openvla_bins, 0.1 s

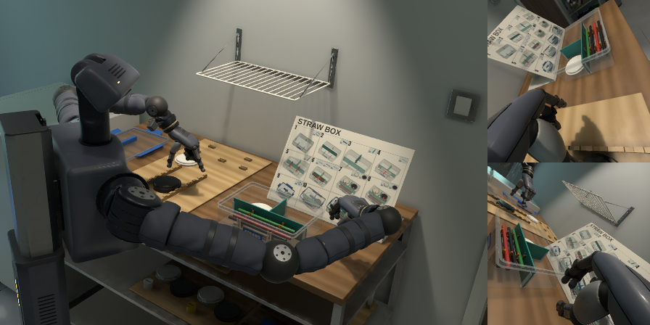R 266 169 1527, -21 57 79, -26 -82 52, 26, tips 15 26 124, 24 67 125, 6 67 125, -10 40 66, -22 39 59. L -191 14 1813, -5 90 42, -98 -12 14, 71, tips 15 12 123, 15 -104 124, 7 -43 74, -10 -40 66, -21 -39 59. Base. Camera 1705, 6 -90 -43

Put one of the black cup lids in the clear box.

128 128 128 128 128 128 70 128 128 128 128 128 128 128 128 128 128 128 128 128 128 128 116 128 134 128 116 122 188 128 128 128 128 128 128 128 128 128 128 128 128 128 128 128 128 128 128
